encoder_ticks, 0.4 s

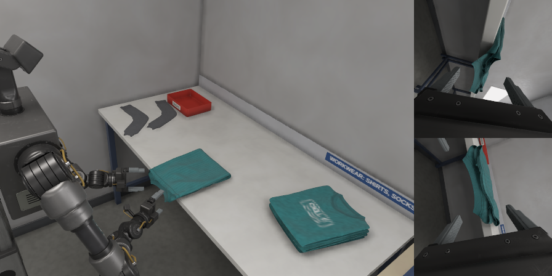R joints 18 28 -81 93 47 -7 -57, 506 -87 -3, 89 45 -8, 9 0 100, 100. L joints 20 30 -84 93 48 -7 -54, 507 94 -3, 89 -46 -8, 9 0 100, 100. Torso joints 786. Base. Camera -29 -1069 1046, 52 66 -53, 80 -59 6
2249,2370,1128,3105,2584,1964,1400,100,2270,2386,1095,3101,2598,1969,1429,100,786,0,0,2048

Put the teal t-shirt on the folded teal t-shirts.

2295,2353,1130,3040,2553,1965,1456,100,2315,2367,1098,3036,2566,1971,1485,100,785,0,0,2048
